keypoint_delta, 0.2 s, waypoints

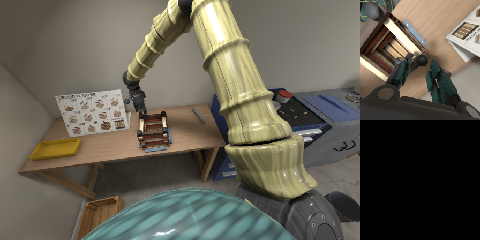R -256 573 636, 1 100 1, -63 0 78, 43. Base. Head -27 46. Camera 781, 0 72 69, 100 0 0

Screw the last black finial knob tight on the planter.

R547493507493500493510500505 B500500500
